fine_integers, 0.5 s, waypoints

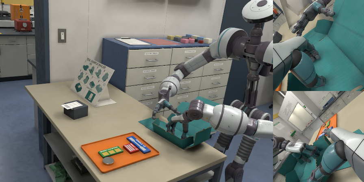R 550 -122 83, -3 98 -20, 100 3 0, 119, tips 21 -8 153, 37 175 123, 6 180 135. L 613 36 23, 0 -1 -100, -10 99 -1, 62, tips 21 -16 153, 30 -99 155, 6 -99 155. Base. Camera 1571 1039 759, -51 -79 -33, -85 51 9
54965,-12191,8318,-13282,-13697,-10832,11900,2121,-816,15333,3685,17452,12330,612,17958,13537,61309,3642,2310,1568,-31338,122,6221,2134,-1637,15321,2959,-9884,15513,576,-9913,15474,0,0,0

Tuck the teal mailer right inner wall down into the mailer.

58918,-11091,7156,-13273,-13721,-10906,11900,2128,-871,15371,3726,17838,11866,614,17971,13527,61320,3744,680,1634,-31308,134,6055,2202,-1882,15430,2876,-10029,15545,575,-10079,15507,-23,-47,-5
